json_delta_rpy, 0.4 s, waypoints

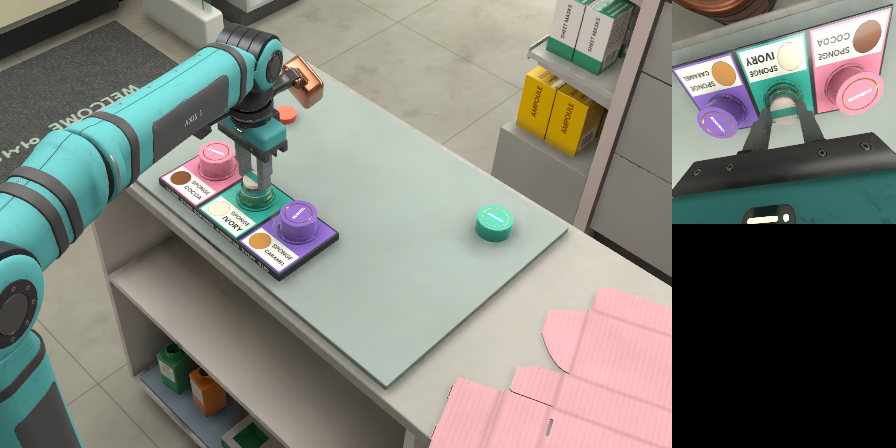R 567 133 78, 0 0 -100, 9 100 0, 36. Base. Camera -144 -603 1014, 55 44 -72, 64 -77 2

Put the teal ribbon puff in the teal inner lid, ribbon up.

{"arm": {"position": {"x": 0.1, "y": 0.2, "z": -4.3}, "rotation": {"roll": 0.1, "pitch": 0.0, "yaw": -0.3}, "grip": 0.32}, "base": {"forward": -0.2, "left": -0.1, "turn_left": 0.0}}
